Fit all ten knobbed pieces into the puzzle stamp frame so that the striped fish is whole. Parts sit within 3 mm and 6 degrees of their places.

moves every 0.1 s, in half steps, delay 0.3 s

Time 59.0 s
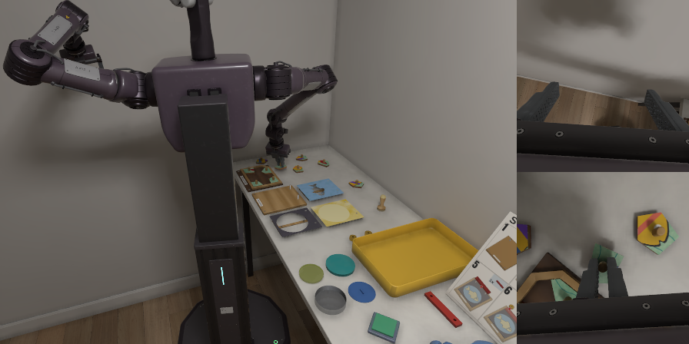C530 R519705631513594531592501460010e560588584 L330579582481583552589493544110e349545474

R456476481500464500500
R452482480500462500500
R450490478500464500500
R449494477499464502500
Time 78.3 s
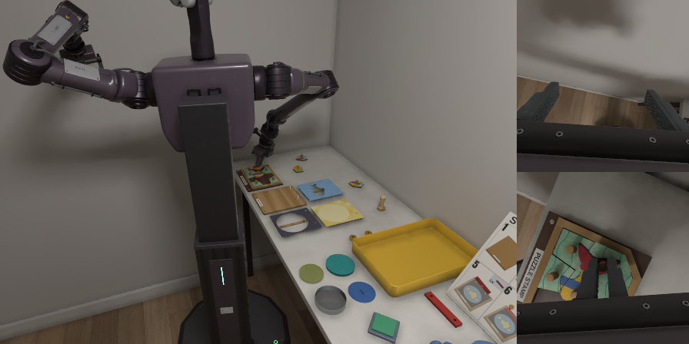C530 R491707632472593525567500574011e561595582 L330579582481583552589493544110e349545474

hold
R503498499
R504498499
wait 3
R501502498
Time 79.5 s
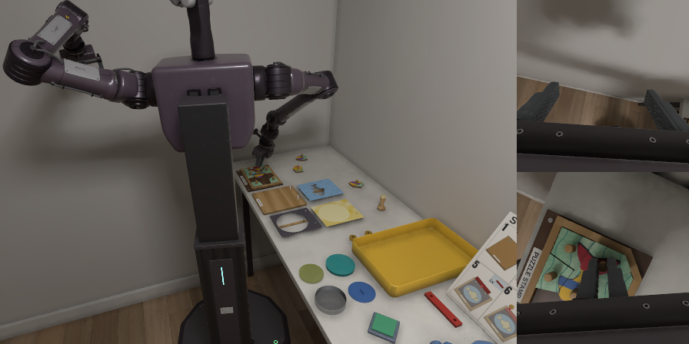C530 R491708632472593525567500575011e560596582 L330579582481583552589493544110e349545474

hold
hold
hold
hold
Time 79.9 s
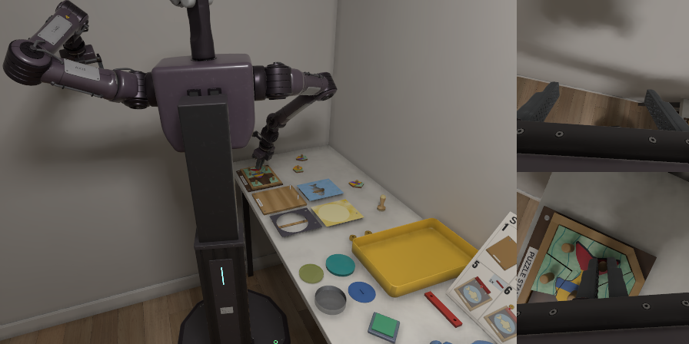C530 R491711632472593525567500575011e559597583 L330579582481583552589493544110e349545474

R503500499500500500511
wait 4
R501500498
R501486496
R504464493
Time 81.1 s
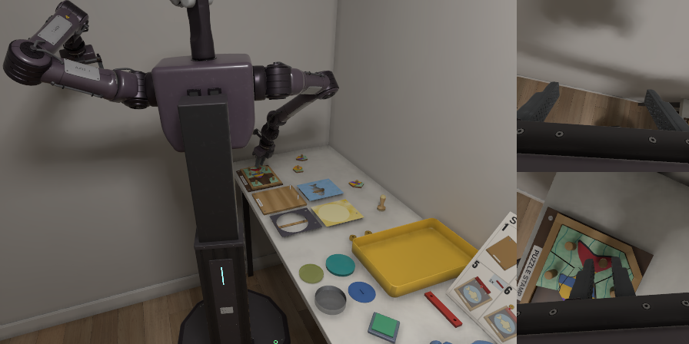C530 R492706631472593525567500574022e561596582 L330579582481583552589493544110e349545474

R578480494499536497505
R582490493499538497500
R582496493498538499508
R583500489498536499500
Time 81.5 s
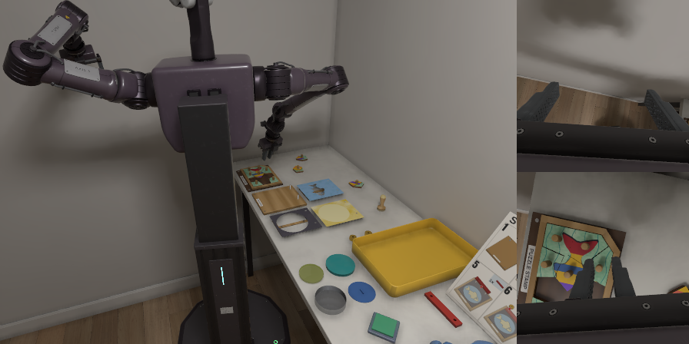C530 R503697630480593530583500556022e569590575 L330579582481583553589493544110e349545474

R581502490498536499500
R581504490498538499500
R578508494498536499503
R568514499498532499500
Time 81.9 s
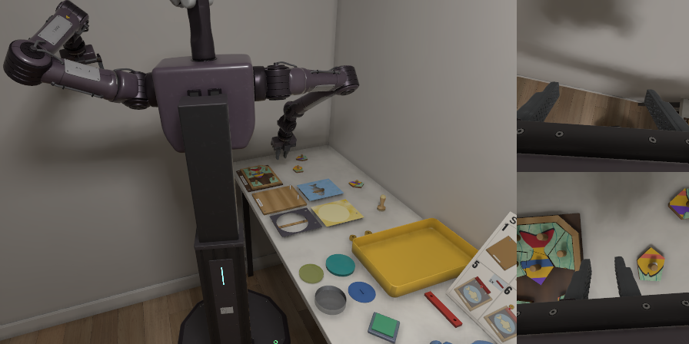C530 R522697628490594533595500530030e576588566 L330579582481583552589493544110e349545474

R552522502497526501500
R534528505498518499500e494504511
R520524504500510500500e491504516
hold
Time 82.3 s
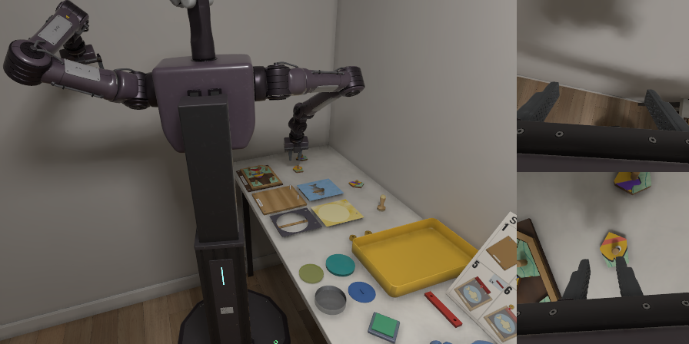C530 R538699627498594533600500505033e579587560 L331579582481583552589493544110e349545474

hold
hold
R501498498
R501512503
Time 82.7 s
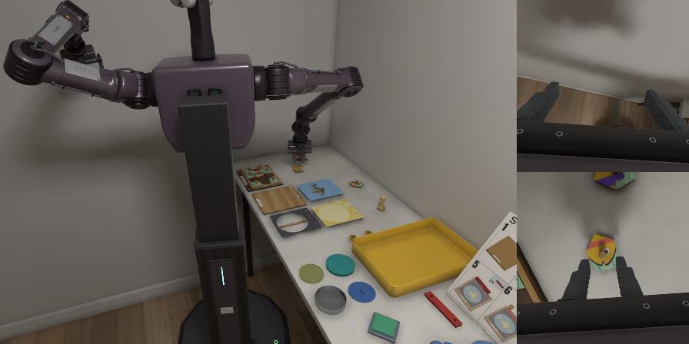C530 R541703628500595533600501498033e578588561 L330579582481583552589493544110e349545474

R501534511501500498500
R498544514
R498538512
R500522506
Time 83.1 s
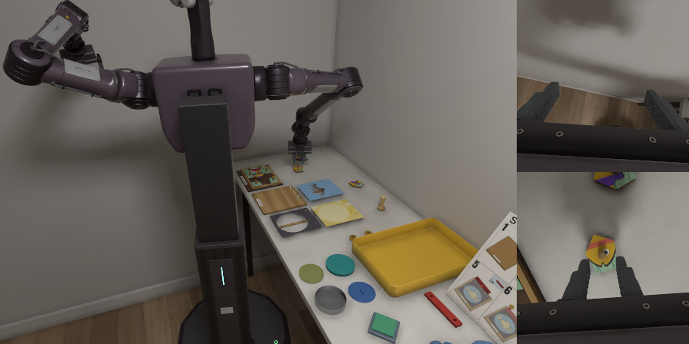C530 R541705629500594533600500498033e578589562 L330579582481583553589493544110e349545474

R500508500500500500500
hold
hold
R501498498500500500467
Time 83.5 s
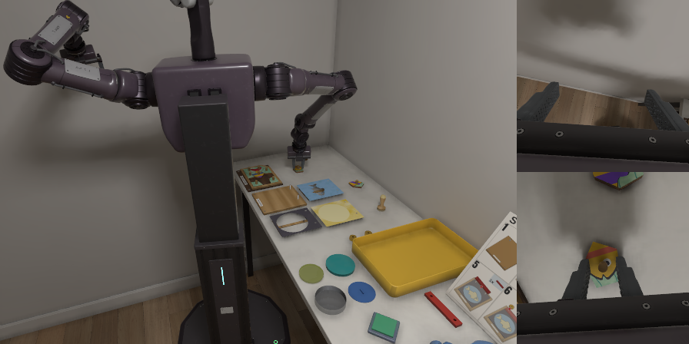C530 R541713632501595533600500498033e574593567 L330579582481583552589493544110e349545474

hold
hold
hold
hold
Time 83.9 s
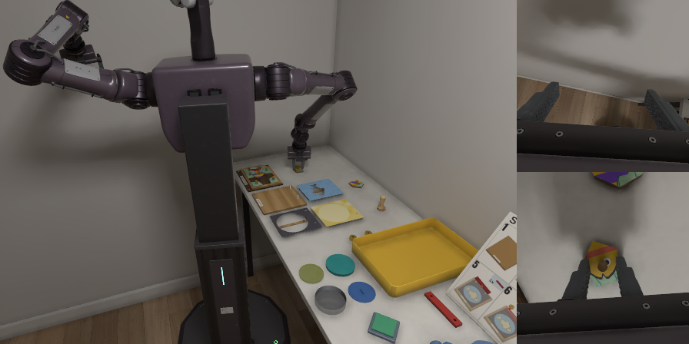C530 R541713631501595533600500498033e574593567 L330579582481583552589493544110e349545474

hold
hold
hold
hold
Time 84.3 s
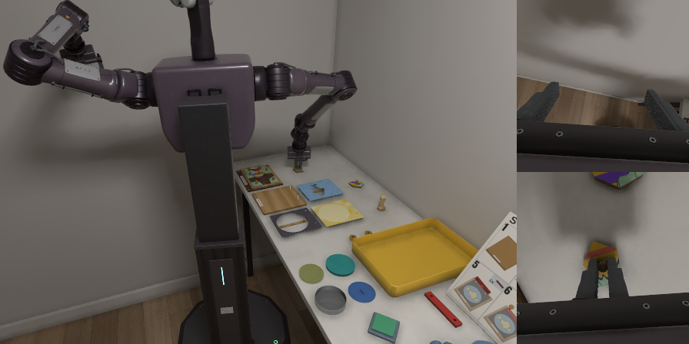C530 R541713631501595533600500498011e574593567 L330579582481583552589493544110e349545474

hold
R496468494500498500500
R485436487500496500500
R465428472500496500500
R443438456500494500500
R429460446500494500500
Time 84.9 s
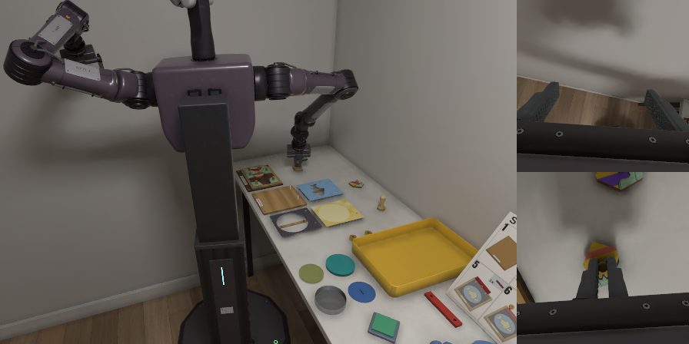C530 R540708631501594533600500499011e575592566 L330579582481583552589493544110e349545474

R420480441500494500500
R415494437500494500500e484508524
R415500437500494500500
R418506440500494500500
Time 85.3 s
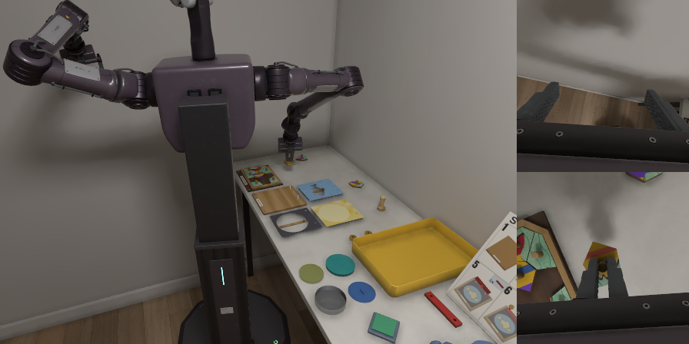C530 R527697621499594533600500503011e579587561 L330579582481583552589493544110e349545474

R422514441497494501500
R434526449
R452538461500496500500
R472542476
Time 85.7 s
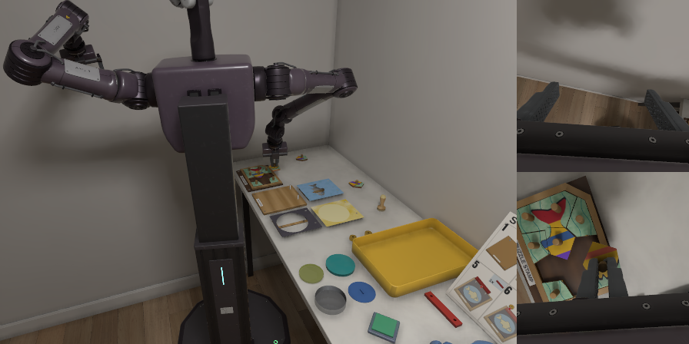C530 R508697608498595533600499508011e575590567 L330579582481583552589493544110e349545474

R487538487
R497522495499498502500
hold
hold
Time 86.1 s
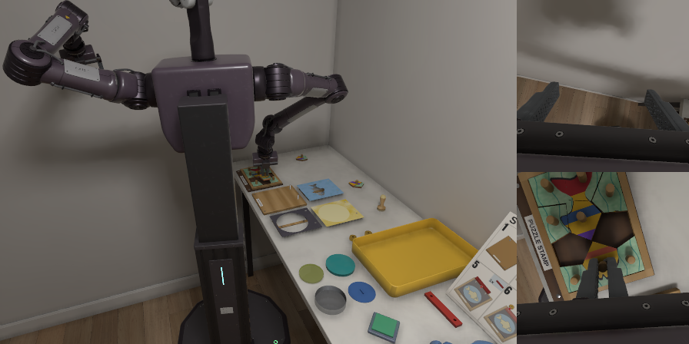C530 R499707601497595532599499510011e567599574 L330579582481583552589493544110e349545474

R501498498
hold
hold
hold
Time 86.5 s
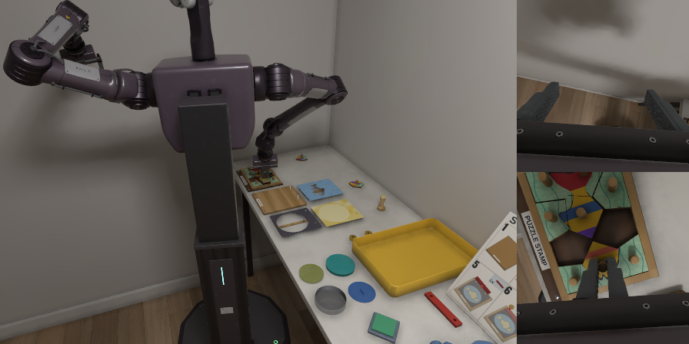C530 R499707601497595532599500511011e567599574 L330579582481583552589493544110e349545474

R501500498
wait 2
R501502496503502499500
R501504496
R501510496
R503514499
R503514497
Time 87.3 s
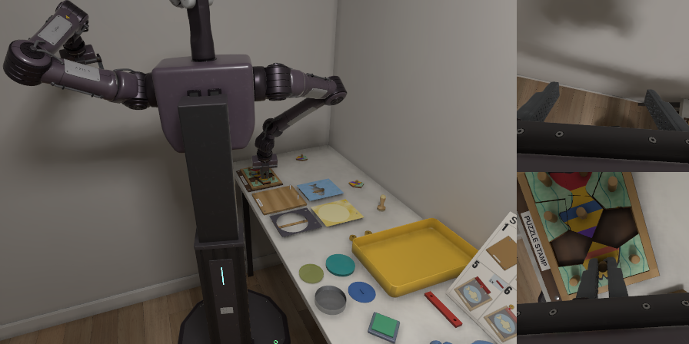C530 R499708601497594533599499510011e567599574 L330579582481583552589493544110e349545474

R504512495
hold
hold
R503502499500500500511
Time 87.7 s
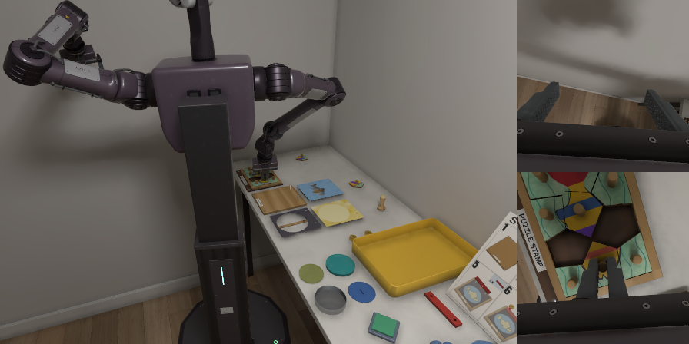C530 R499711600497594533599499510011e566601574 L330579582481583552589493544110e349545474

hold
hold
hold
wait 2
R501494498
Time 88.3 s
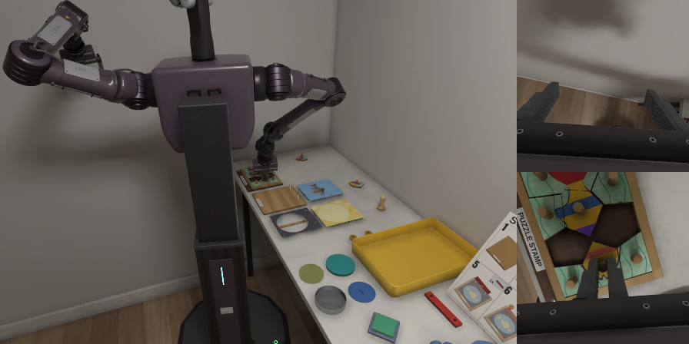C530 R499711600497594533599499510021e566601574 L330579582481583552589493544110e349545474

R502474494
R505454491500504500500
R524442491500514500500e522470484
R549442491500526500500
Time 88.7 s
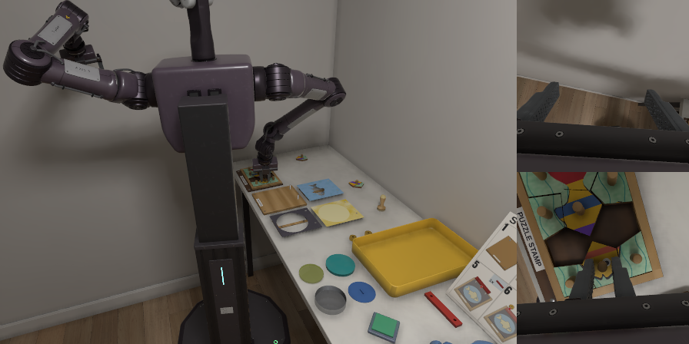C530 R499709600497594533599499510022e567600574 L330579582481583552589493544110e349545474

R575456490500534500500
R594476488500538500503
R602488489502538501500
R605496488502536501505
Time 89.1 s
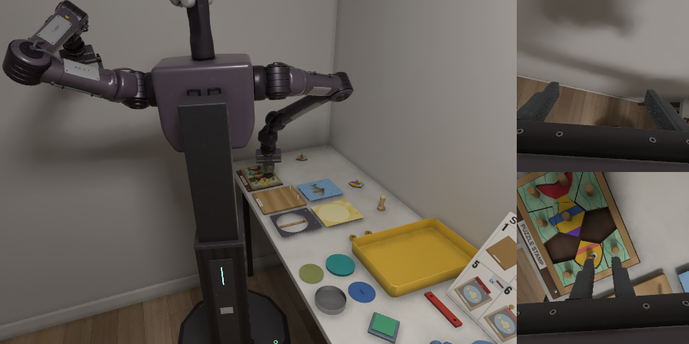C530 R509698598503594533600499493022e574593566 L330580582481583552589493544110e349544474

R603498487500536500500
R603498487500538500500
R603498487500538500500
R602498489501538498503
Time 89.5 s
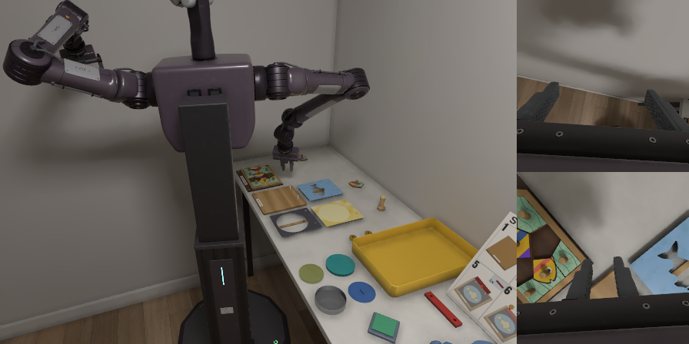C530 R531696596512594531594500465027e583586550 L331579582481583553589493544110e349544474

R602496489501538498500
R601496486500536500500
R602498485500536500500
R602498485502538501503
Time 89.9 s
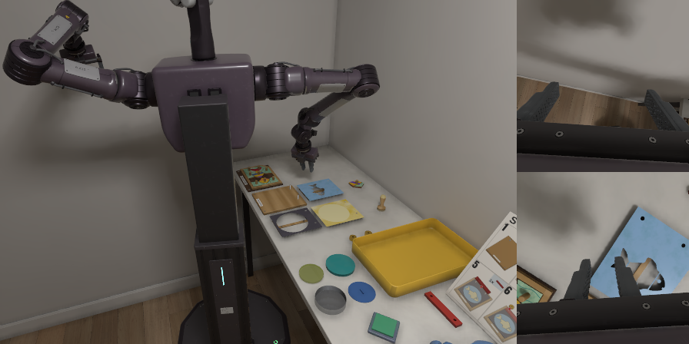C530 R551696594520594527581500442030e586582540 L330579582481583552589493544110e349544474

R601498486502538501500e503490465
R601496486501538498500e501498471
R595496486501536498500
R586498488500532500500
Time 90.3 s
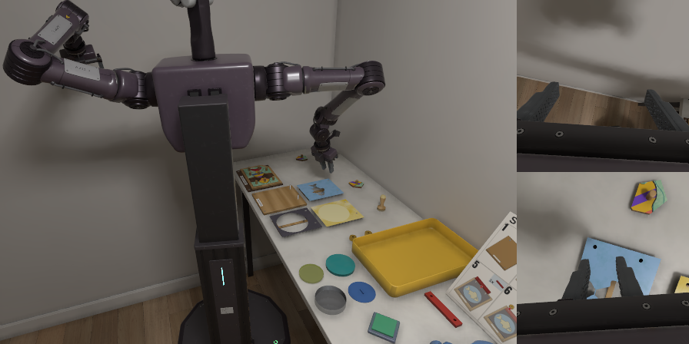C530 R574695590526594521561501421033e587578530 L331579582481583552589493544110e349544474

R573498490500526500500
R555496493500520500500
R530498493500512500500
R508498496
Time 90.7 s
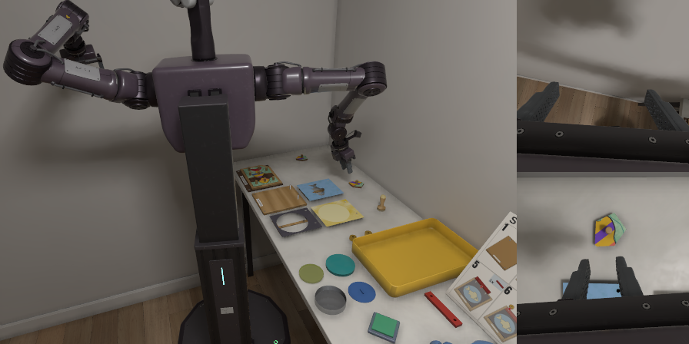C530 R594695588531594514539501408033e587577526 L331579582481583552589493544110e349544475

hold
hold
hold
hold
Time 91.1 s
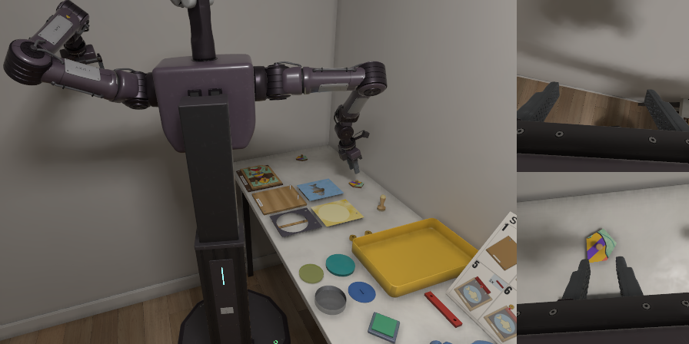C530 R600695587532594511532501405033e587577525 L331579582481583552589493544110e349544475

R508530507
R517560514498498499500
R520566515
R520558511
R513544504
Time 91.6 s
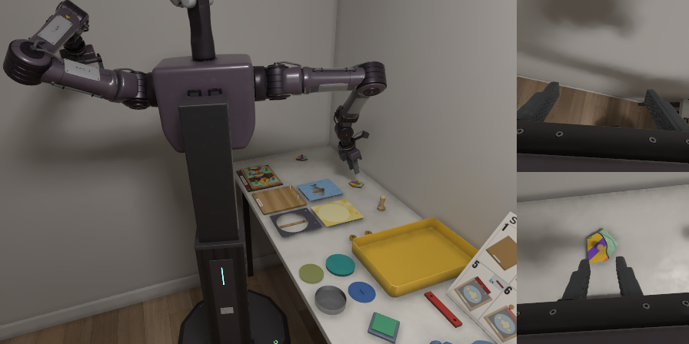C530 R601700588532594511532500405033e587579532 L330579581481583553589493544110e349544475

R508528501
R504512499
R501502498
hold
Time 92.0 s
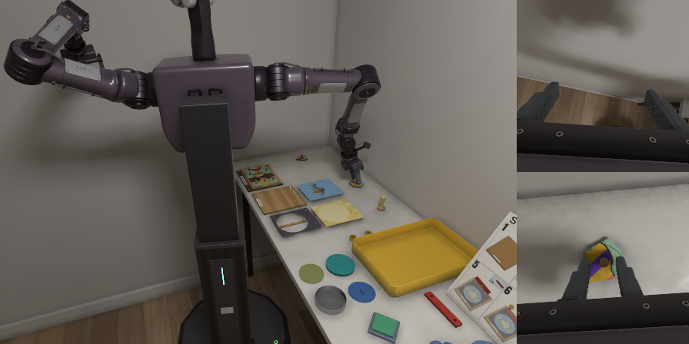C530 R605711591532594511533500406033e586583540 L331579582481583552589493544110e349545475

R499498497500500500467
hold
hold
hold
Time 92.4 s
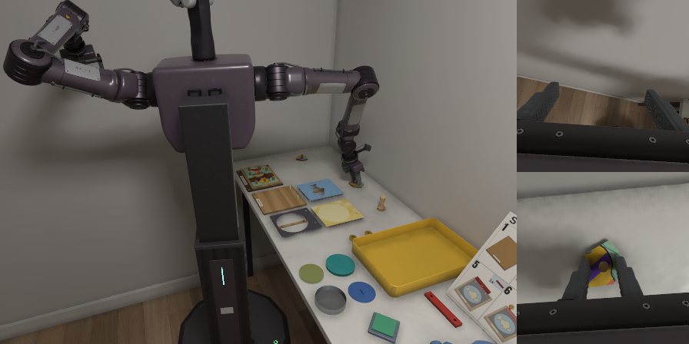C530 R605713591532594511533500406033e586584541 L331579582481583552589493544110e349545474

hold
hold
hold
hold
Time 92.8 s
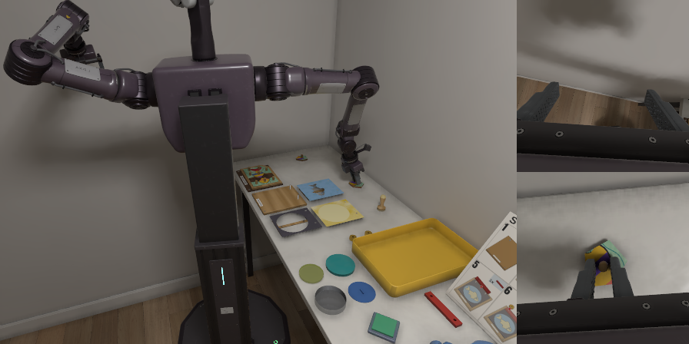C530 R605713591532594511533500406012e586584541 L331579582481583552589493544110e349545474

R491466501501494498500
R480434504501486498500
R453428508500482500500
R424438513500478500500
R403460519500474500500
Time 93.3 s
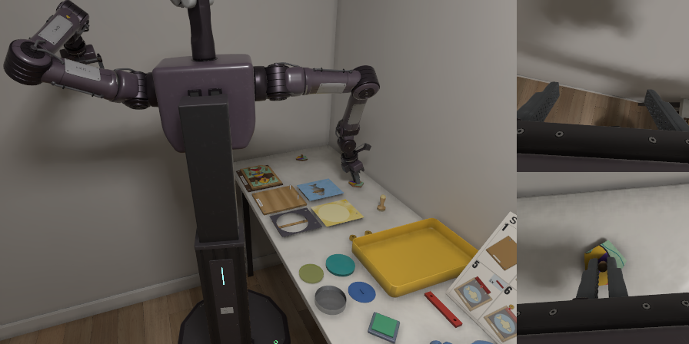C530 R604708591532594512536500407010e587581535 L331579582481583552589493544110e349545474

R396482523500474500500
R393496524500476500500
R392500522500476500500
R393500520500476500500
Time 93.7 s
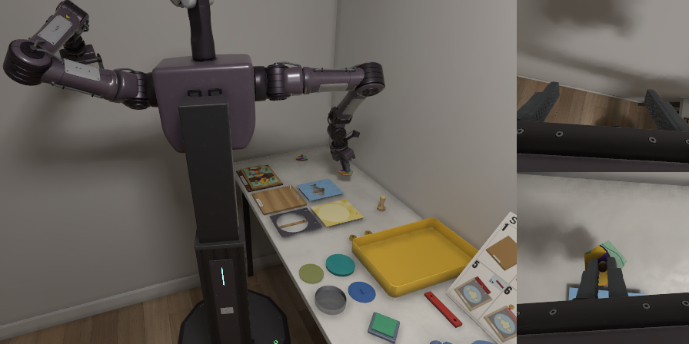C530 R590697594530594517550500413010e587579531 L331579581481583553589493544110e349544474

R393500520499474502500
R393500520499474502500e480518567
R391500519500476500500
R394498522500476500500
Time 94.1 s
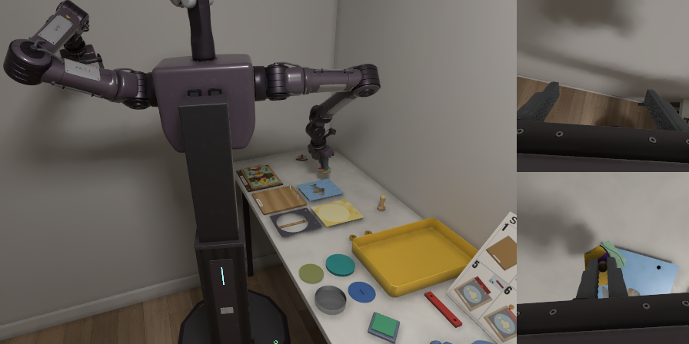C530 R566697600527594522565499424010e586582540 L331579582481583552589493544110e349544475

R393500520500476500500
R392500522500476500500
R393500520500474500500
R395504521500474500500
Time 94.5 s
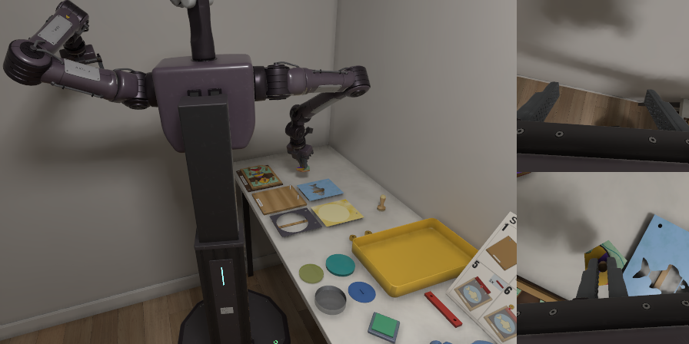C530 R542697605521594526579499438010e581587555 L330579582481583552589493544110e349545474

R400512518500476500500e437526572
R415526515499480502500e439524558
R435538513499482502500
R460542506500486500500
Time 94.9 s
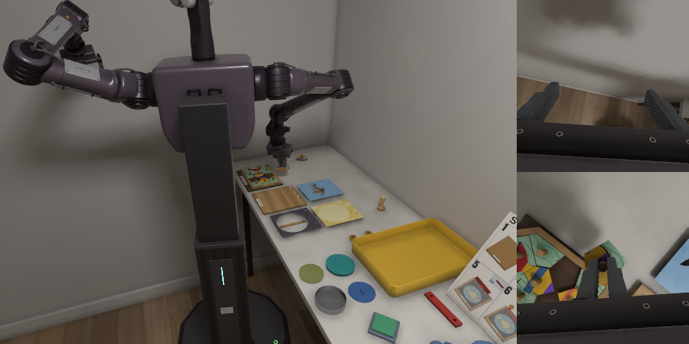C530 R518697610516594530589499455010e571593572 L330579582481583552589493544110e349545474

R483538501502492501500
R496522499
hold
hold
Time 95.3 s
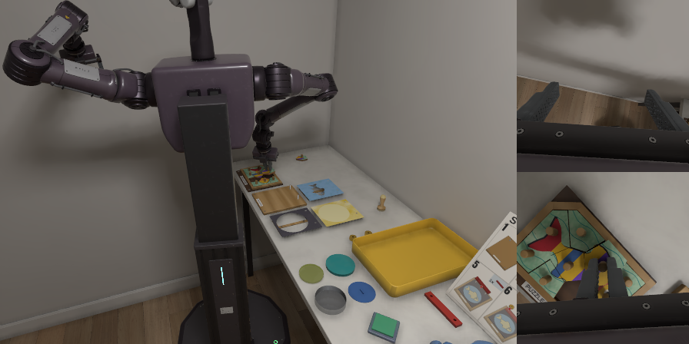C530 R503705613512594531594498467010e559599582 L330580582481583552589493544110e349545474

hold
hold
hold
R504500501
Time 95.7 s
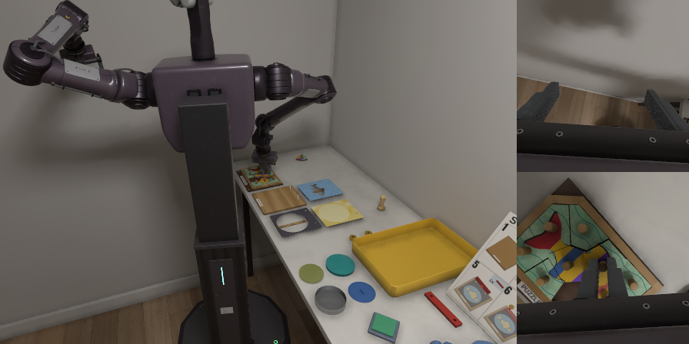C530 R503708613511594532595499468010e559600582 L330579582481583552589493544110e349545474

R504502501499500502500
hold
R503504499
R501508498
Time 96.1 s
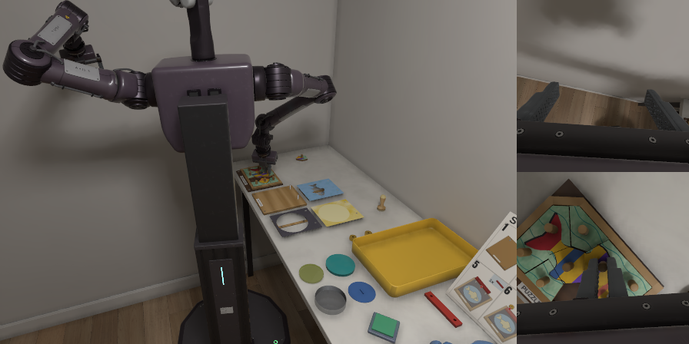C530 R503708614511594532595500468010e559600582 L330579582481583552589493544110e349545474

R501510498
R503510499
R503510499
R503506499
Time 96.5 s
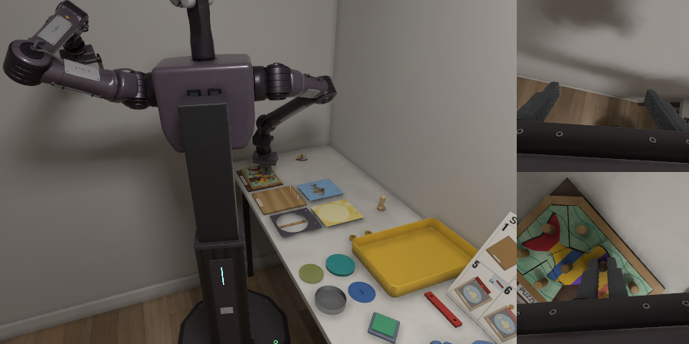C530 R503710614511594532595500468010e559601582 L330579582481583552589493544110e349545474

R503502499
hold
hold
R503502499500500500512
hold
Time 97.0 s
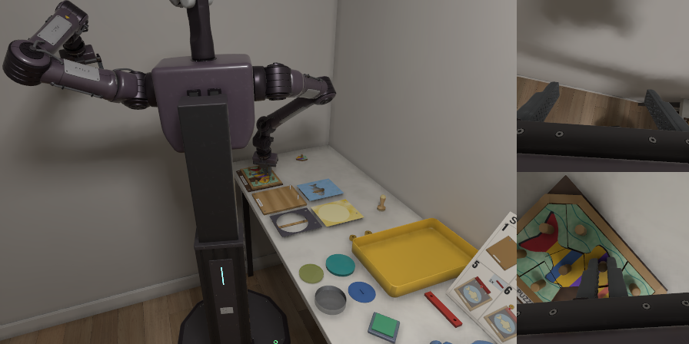C530 R503711614511594532595500468010e558601582 L330579582481583552589493544110e349545474

hold
hold
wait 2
R499486496
R499464491
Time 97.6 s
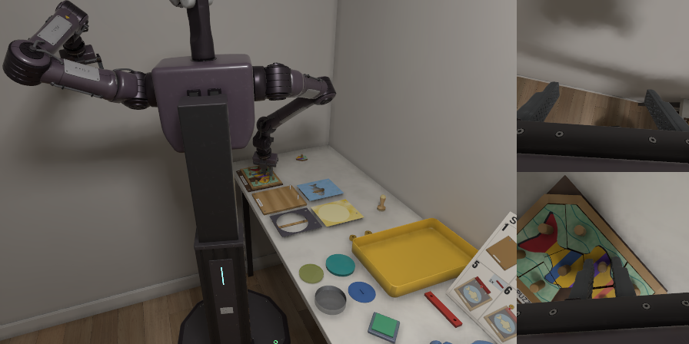C530 R503711614511594532595500468022e558601582 L330579582481583552589493544110e349545474

R506448500500508500500
R519442519500520500500
R536450539501530498500
R549466556501536498500
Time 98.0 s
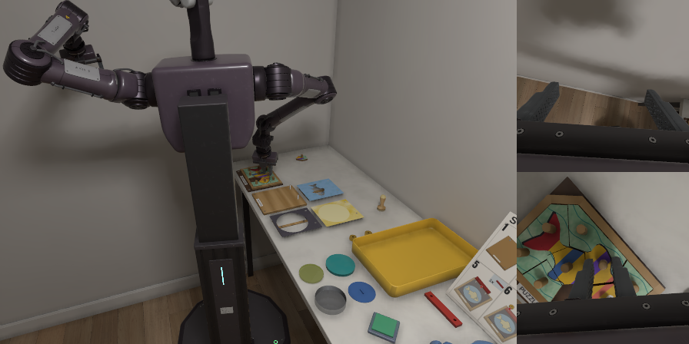C530 R503708613511594532595500468022e559600581 L330579582481583552589493544110e349545474

R557482565500538500503
R561492566501538498500e493490510
R560496568503538499505e485494514
R558498567503538499500e482498515
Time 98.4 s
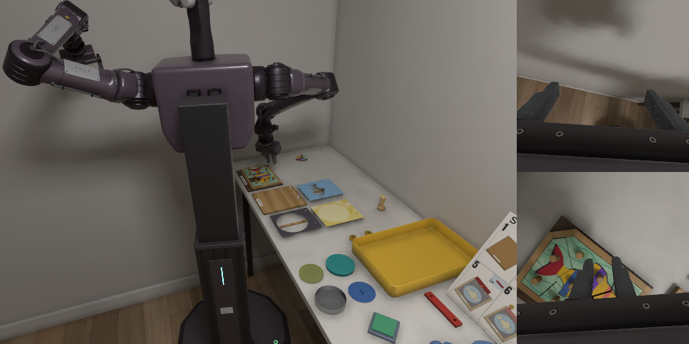C530 R510698621517594529586500450022e561596581 L330579582481583552589493544110e349545474

R557500565501538498507
R556498567501536498500
R559500565503536499500
R559504563503538499500
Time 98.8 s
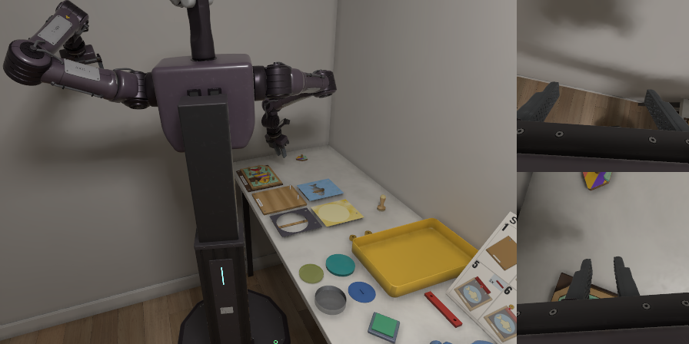C530 R523697636526594523568500427027e559595584 L330579582481583552589493544110e349545474

R557510558501536498503
R550514552501532498500
R542520539503524499500
R532526523503516499500
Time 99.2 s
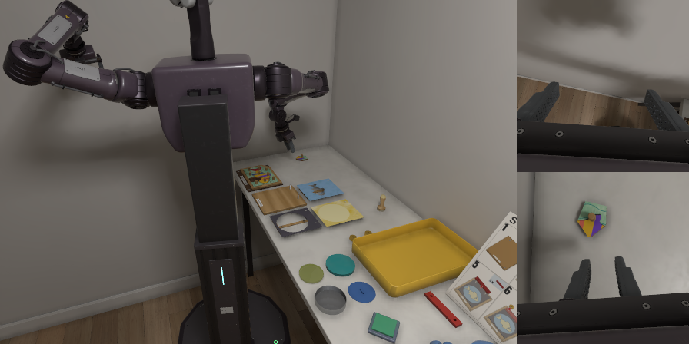C530 R536697651532593515544499410030e552597588 L330579582481583552589493544110e349545474

R524522512503510499500
R511510504
hold
hold
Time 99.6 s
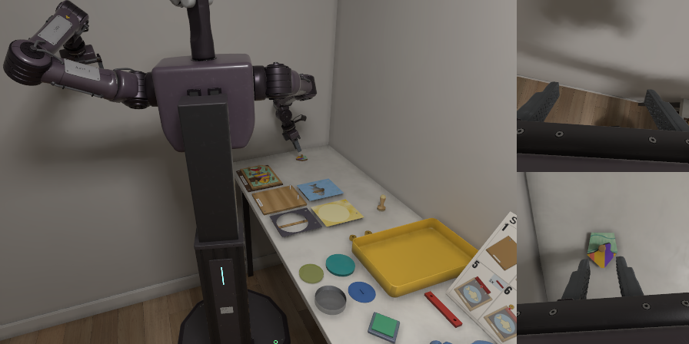C530 R545702660536593509526499403033e541601593 L330579582481583552589493544110e349545474

R501498496500500500500
R507510498
R515532500
R517542499
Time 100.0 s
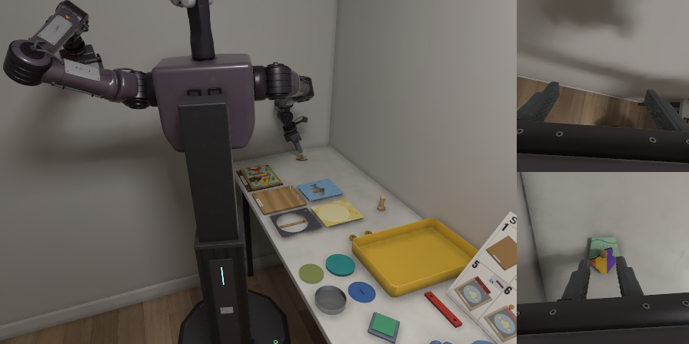C530 R546704661536593509524500403033e539602593 L330579582481583552589493544110e349545474

R515536499
R511522499
hold
hold
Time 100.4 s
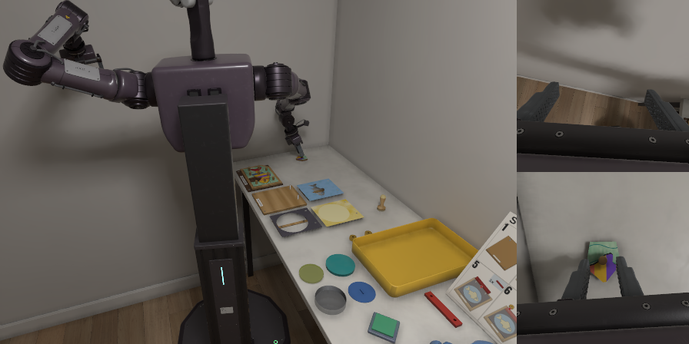C530 R548710662536593509524500403033e535606593 L330579582481583552589493544110e349545474

R501496496500500500467
hold
hold
hold
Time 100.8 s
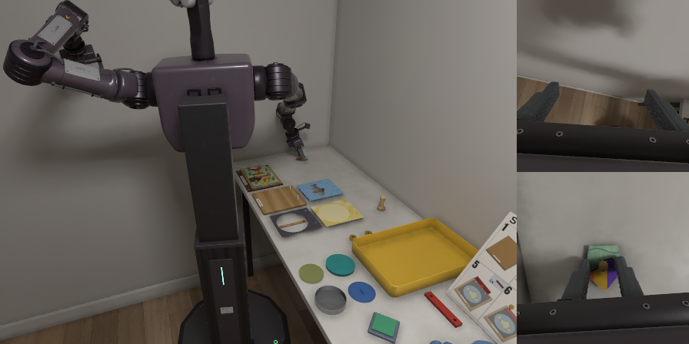C530 R549713662536593509524500403033e532608593 L330579582481583552589493544110e349545474

hold
hold
hold
hold
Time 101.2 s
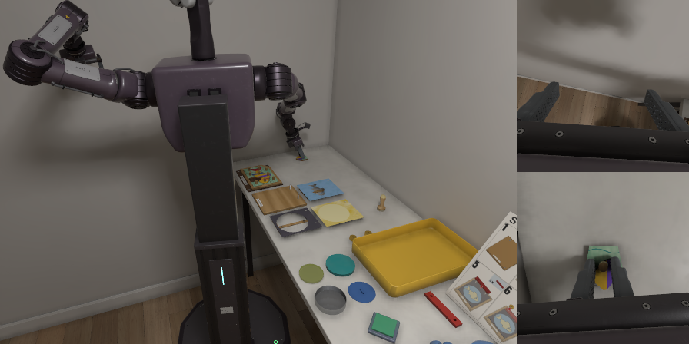C530 R550712662536593509524500403011e532608593 L330579582481583552589493544110e349545474

hold
hold
R502498494
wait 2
R501498496
hold
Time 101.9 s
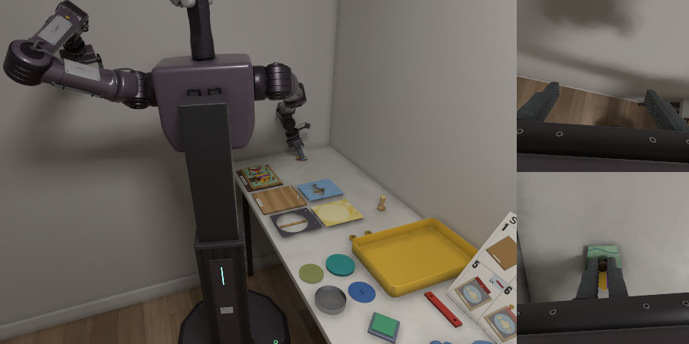C530 R550712662536593509524500403011e532608593 L330579582481583552589493544110e349545474

R501496496500498500500
R499482497500490500500
R499466497500482500500
R496460492500472500500
R493464489500464500500
